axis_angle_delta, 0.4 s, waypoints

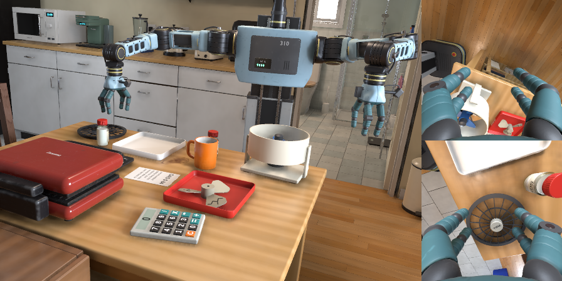R 289 -605 118, 0 1 -100, 88 -47 -1, 72, tips 18 -44 131, 19 44 131, -19 44 131, -19 -44 131. L 524 304 204, 0 0 -100, 98 19 0, 67, tips 18 42 131, 19 -41 131, -19 -42 131, -19 42 131. Base. Camera 1736 30 498, -94 -15 -30, -18 98 6

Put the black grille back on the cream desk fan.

right position: -2.9 -6.6 -4.0; rotation: -0.99 0.01 -0.13 0.8; gripper: 7.2; thumb: 0.0 0.0 0.0; index: 0.0 0.1 0.0; middle: 0.0 0.1 0.0; ring: 0.0 -0.1 0.0
left position: 0.0 0.0 0.0; rotation: -0.94 0.32 0.05 0.1; gripper: 6.8; thumb: 0.0 0.1 0.0; index: 0.0 0.0 0.0; middle: 0.0 0.0 0.0; ring: 0.0 0.0 0.0
base: 0.0 0.0 0.0
